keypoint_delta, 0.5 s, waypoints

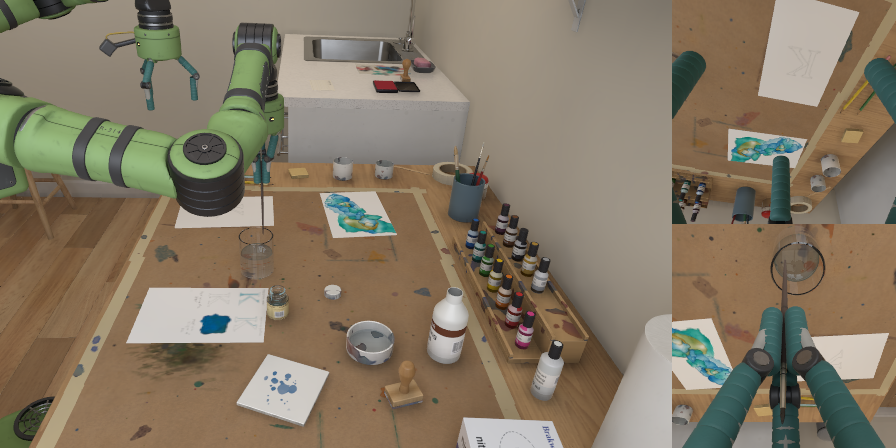R -117 399 853, 0 100 -1, -82 0 -58, 3. L -335 329 1044, 0 100 0, -75 0 67, 102. Camera 622, 2 50 87, 100 -4 0

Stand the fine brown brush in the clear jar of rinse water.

R482500517494499498501499504 L500500500
